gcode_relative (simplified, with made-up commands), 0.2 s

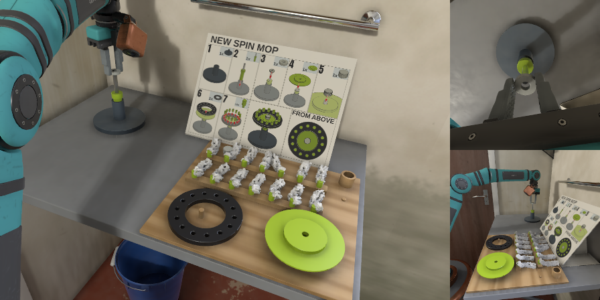R 862 238 171, -1 0 -100, 95 -32 -1, 29. Camera 53 -305 545, 80 20 -56, 28 -96 7

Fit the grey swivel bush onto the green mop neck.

G91 G1 X0.2 Y-0.5 Z-6.1 A0.0 B0.0 C0.0 S0.0
